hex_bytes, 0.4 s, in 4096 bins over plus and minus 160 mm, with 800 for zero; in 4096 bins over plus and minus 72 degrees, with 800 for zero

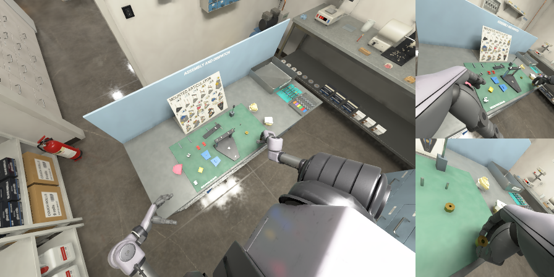R 389 913 395, 0 100 0, 26 0 97, 18, tips 15 31 124, 22 65 125, 5 63 125, -12 42 56, -28 40 51. L -165 718 -37, 82 55 16, 32 -21 -92, 96, tips 15 12 123, 26 -105 124, 5 -106 125, -16 -106 122, -40 -102 103. Base. Head -48 66. Camera 962, 0 91 41, 100 0 0

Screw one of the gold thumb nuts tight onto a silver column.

B606DA62B809808402F5E800800800800800800800800800800800800800800800800800800800800800000800800800800800800800800800800800800800800800800800800800800
